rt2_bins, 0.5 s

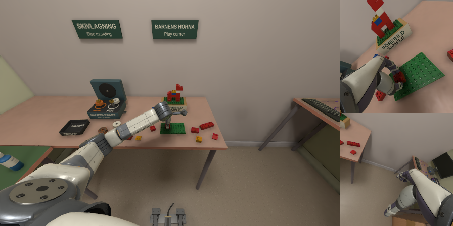R 401 -380 323, 0 0 -100, 100 0 0, 96, tips 15 -12 123, 21 106 124, 4 106 125, -13 107 122, -28 104 102. L 600 254 33, 0 -1 -100, -91 -41 0, 25, tips 16 -26 124, 24 -66 125, 8 -66 125, -10 -43 56, -22 -42 51. Base. Head 23 39. Camera 129 34 555, 71 31 -63, 40 -92 0

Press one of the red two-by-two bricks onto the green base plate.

0 128 128 128 128 128 128 0 128 128 128 128 128 128 128 128 128 128 128 128 128 128 128 128 128 123 128 128 128 228 128 128 128 128 128 128 128 128 128 128 128 128 128 128 128 128 128 128 128 128
